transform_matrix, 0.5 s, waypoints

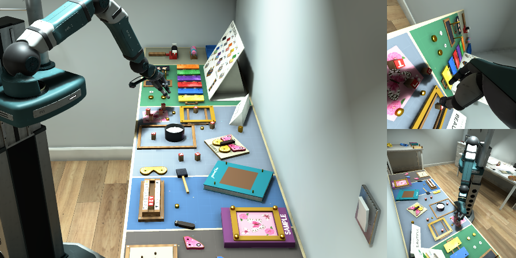R 144 661 98, 48 29 -83, -51 86 0, 22, tips 15 21 124, 15 72 126, 7 44 74. Base. Camera 1319 -933 1017, -48 73 -48, 83 55 1
matrix: -0.710 -0.512 0.484 0.144 -0.424 0.859 0.287 0.661 -0.562 -0.002 -0.827 0.098; gripper: 0.022; thumb: 0.015 0.021 0.124; index: 0.015 0.072 0.126; middle: 0.007 0.044 0.074
base: 0.000 0.000 0.000

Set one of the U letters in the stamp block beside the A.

matrix: -0.670 -0.577 0.467 0.100 -0.477 0.817 0.324 0.677 -0.569 -0.006 -0.822 0.053; index: 0.015 0.073 0.125
